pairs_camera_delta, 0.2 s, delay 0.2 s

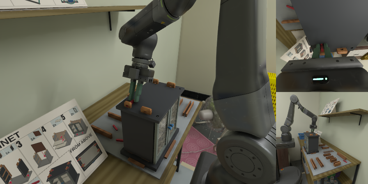R -16 24 641, -19 97 15, 86 23 -46, 14. Base. Camera 614, -2 -88 -48

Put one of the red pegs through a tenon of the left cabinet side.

position x=-2 y=+1 z=-2 grip=-14 | base forward=+0 left=+0 turn_left=+0.0
